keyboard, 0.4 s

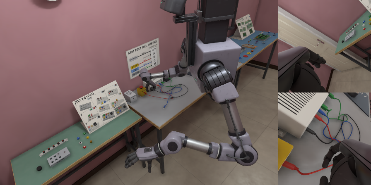R -17 987 1387, -24 94 -25, 84 33 44, 7, tips 15 31 108, 22 63 110, 5 43 74, -11 40 66, -27 37 59. L -102 804 501, -42 86 -28, 90 36 -24, 96, tips 15 12 123, 26 -105 124, 5 -106 125, -16 -106 122, -40 -102 103. Base. Camera 1067, -7 58 81, 99 12 0

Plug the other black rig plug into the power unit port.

R> d11 r6 s13 q7 thumb 0 -1 0
